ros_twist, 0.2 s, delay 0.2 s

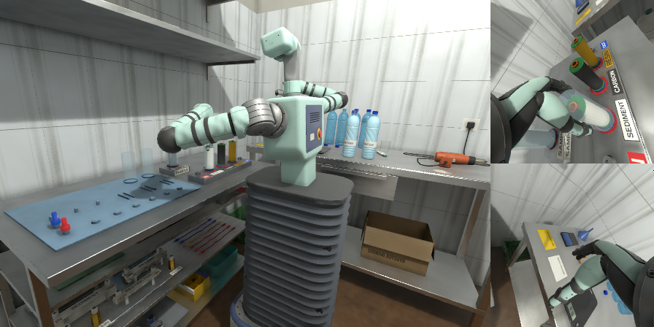R 269 -506 314, 0 0 -100, 50 -87 1, 81, tips 13 -10 103, 18 89 104, 3 90 105. L 446 16 156, -1 1 -100, -51 86 1, 66, tips 13 0 105, 20 -79 105, 6 -79 105. Base. Camera -304 924 393, 49 -83 -26, -86 -52 3

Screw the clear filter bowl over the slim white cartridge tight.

right_twist: {linear: {x: 0.000, y: 0.000, z: 0.000}, angular: {x: 0.00, y: 0.00, z: 0.00}}
right_gripper: {position: 0.081}
right_thumb: {thumb_x: 0.000, thumb_y: 0.000, thumb_z: 0.000}
right_index: {index_x: 0.000, index_y: 0.000, index_z: 0.000}
right_middle: {middle_x: 0.000, middle_y: 0.000, middle_z: 0.000}
left_twist: {linear: {x: 0.000, y: -0.003, z: -0.002}, angular: {x: -0.01, y: -0.03, z: 1.97}}
left_gripper: {position: 0.066}
left_thumb: {thumb_x: 0.000, thumb_y: 0.000, thumb_z: 0.000}
left_index: {index_x: 0.000, index_y: 0.000, index_z: 0.000}
left_middle: {middle_x: 0.000, middle_y: 0.000, middle_z: 0.000}
cmd_vel: {linear: {x: 0.000, y: 0.000}, angular: {z: 0.00}}
